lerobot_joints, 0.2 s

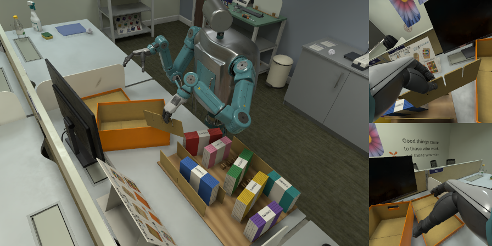R joints 27 6 -1 143 1 -102 61, 495 -222 1062, 56 45 -70, 71 -69 12, 96, tips 15 -12 123, 21 106 124, 4 106 125. L joints 64 50 -40 124 45 -105 82, 506 253 1038, 9 -20 -98, -87 -49 2, 0, tips 16 -41 125, 21 -54 125, 4 -55 126. Torso joints 294. Base. Camera 957 1132 1862, -40 -64 -65, -88 48 7
{"right_j1.pos": 27.2, "right_j2.pos": 6.4, "right_j3.pos": -1.2, "right_j4.pos": 143.4, "right_j5.pos": 0.9, "right_j6.pos": -101.7, "right_j7.pos": 60.8, "right_grip.pos": 100, "right_thumb_x.pos": 15.0, "right_thumb_y.pos": -12.1, "right_thumb_z.pos": 123.1, "right_index_x.pos": 21.2, "right_index_y.pos": 105.7, "right_index_z.pos": 124.2, "right_middle_x.pos": 4.1, "right_middle_y.pos": 106.4, "right_middle_z.pos": 125.3, "left_j1.pos": 63.7, "left_j2.pos": 49.6, "left_j3.pos": -40.4, "left_j4.pos": 123.8, "left_j5.pos": 45.4, "left_j6.pos": -105.0, "left_j7.pos": 81.6, "left_grip.pos": 0, "left_thumb_x.pos": 15.5, "left_thumb_y.pos": -40.7, "left_thumb_z.pos": 124.5, "left_index_x.pos": 21.4, "left_index_y.pos": -54.0, "left_index_z.pos": 125.4, "left_middle_x.pos": 4.1, "left_middle_y.pos": -54.6, "left_middle_z.pos": 125.5, "t1.pos": 293.7, "forward.pos": 0.0, "left.pos": 0.0, "turn_left.pos": 0.0}

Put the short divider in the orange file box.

{"right_j1.pos": 27.1, "right_j2.pos": 6.4, "right_j3.pos": -1.1, "right_j4.pos": 143.4, "right_j5.pos": 1.0, "right_j6.pos": -101.6, "right_j7.pos": 60.8, "right_grip.pos": 100, "right_thumb_x.pos": 15.0, "right_thumb_y.pos": -12.0, "right_thumb_z.pos": 123.1, "right_index_x.pos": 21.2, "right_index_y.pos": 105.6, "right_index_z.pos": 124.3, "right_middle_x.pos": 4.0, "right_middle_y.pos": 106.3, "right_middle_z.pos": 125.3, "left_j1.pos": 65.8, "left_j2.pos": 41.6, "left_j3.pos": -44.8, "left_j4.pos": 118.5, "left_j5.pos": 42.2, "left_j6.pos": -99.8, "left_j7.pos": 78.9, "left_grip.pos": 0, "left_thumb_x.pos": 17.2, "left_thumb_y.pos": -54.7, "left_thumb_z.pos": 119.5, "left_index_x.pos": 20.1, "left_index_y.pos": -44.5, "left_index_z.pos": 122.5, "left_middle_x.pos": 4.3, "left_middle_y.pos": -50.3, "left_middle_z.pos": 123.4, "t1.pos": 294.1, "forward.pos": 0.0, "left.pos": -0.1, "turn_left.pos": 0.0}
